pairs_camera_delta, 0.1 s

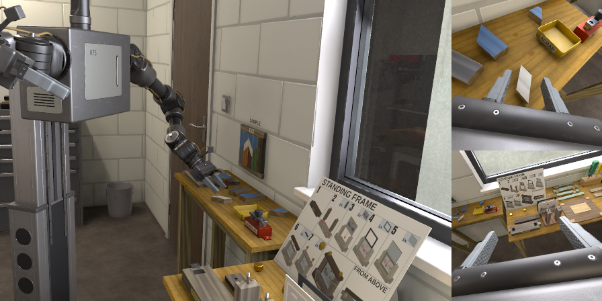R -316 -115 819, 81 48 34, 30 15 -94, 110. L -26 149 1682, 67 71 -22, -46 17 -87, 53. Base. Camera 558, 5 -98 -21

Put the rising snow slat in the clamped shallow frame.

L: position x=+1 y=+1 z=+1 rotation rx=-0.3 ry=+0.0 rz=+0.0 | base forward=+0 left=+0 turn_left=+0.0
